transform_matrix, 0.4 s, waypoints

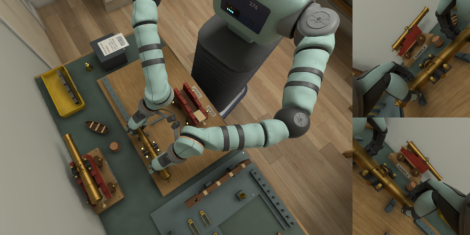R 674 1 68, 7 0 -100, 97 -25 7, 18, tips 13 23 104, 18 54 105, 3 53 105. L 711 147 70, 7 -1 -100, -97 24 -7, 27, tips 13 -20 104, 18 -59 105, 3 -60 105. Base. Camera 734 213 770, -26 -19 -95, -68 73 4
right matrix: 0.248 0.966 0.073 0.674 0.969 -0.249 -0.003 0.001 0.016 0.071 -0.997 0.068; gripper: 0.018; thumb: 0.013 0.023 0.104; index: 0.018 0.054 0.105; middle: 0.003 0.053 0.105
left matrix: -0.245 -0.967 0.066 0.711 -0.969 0.245 -0.008 0.147 -0.008 -0.066 -0.998 0.070; gripper: 0.027; thumb: 0.013 -0.020 0.104; index: 0.018 -0.059 0.105; middle: 0.003 -0.060 0.105
base: 0.000 0.000 0.000

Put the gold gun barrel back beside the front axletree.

right matrix: 0.249 0.966 0.064 0.655 0.969 -0.249 -0.002 -0.004 0.014 0.063 -0.998 0.105; gripper: 0.004; thumb: 0.014 0.032 0.102; index: 0.018 0.049 0.103; middle: 0.003 0.050 0.103
left matrix: -0.246 -0.968 0.055 0.691 -0.969 0.247 -0.004 0.143 -0.009 -0.054 -0.998 0.108; gripper: 0.012; thumb: 0.014 -0.030 0.102; index: 0.017 -0.053 0.104; middle: 0.003 -0.056 0.104
